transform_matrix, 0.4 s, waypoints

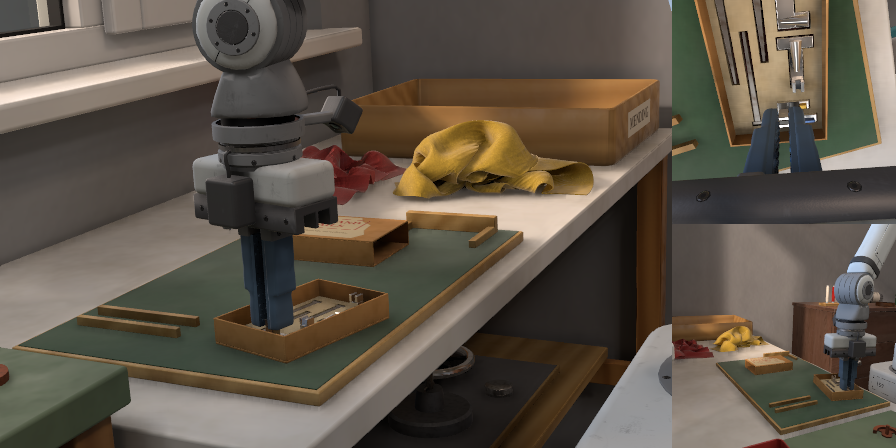R 427 78 43, 0 1 -100, -97 25 0, 8. Camera -14 791 321, 46 -86 -25, -89 -46 -6
matrix: -0.252 -0.968 0.000 0.427 -0.968 0.252 0.009 0.078 -0.008 0.003 -1.000 0.043; gripper: 0.008

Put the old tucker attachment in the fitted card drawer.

matrix: -0.237 -0.972 0.000 0.427 -0.972 0.237 0.006 0.078 -0.006 0.001 -1.000 0.041; gripper: 0.007
